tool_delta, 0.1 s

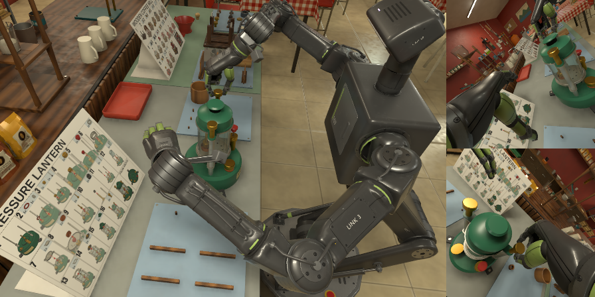R 12 535 779, 0 100 2, -100 0 -9, 12, tips 11 28 124, 18 64 126, 7 45 70, -10 42 63, -21 40 57. L -107 564 526, -10 93 36, 28 37 -88, 96, tips 15 24 116, 21 -118 117, 4 -118 118, -12 -119 114, -28 -114 95. Base. Camera 808, 4 71 71, 100 -5 0

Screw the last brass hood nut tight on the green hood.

R500500500500500500488t506506498i498494498m500500500r500500500l500500500 L500500500500500500500t500500500i500500499m500500500r500500500l500499499 B500500500
